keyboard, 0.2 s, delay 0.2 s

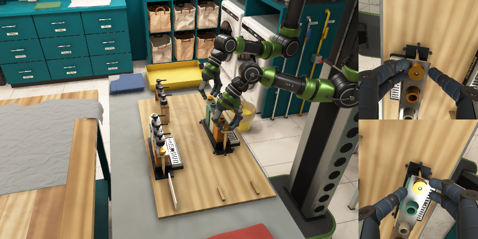R 129 670 1115, -1 100 0, 81 1 59, 33, tips 0 -26 145, 12 25 147, -12 24 146. L 177 682 895, 0 100 0, -96 0 -27, 32, tips 0 25 145, 12 -22 146, -12 -27 146. Base. Camera 835, -1 59 81, 100 1 0

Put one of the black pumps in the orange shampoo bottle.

R> a23 r4 w3 k1 q7 j4 L> d6 r16 s12 q2 j1 x11 thumb 0 -11 0 index 0 10 0 middle 0 10 0
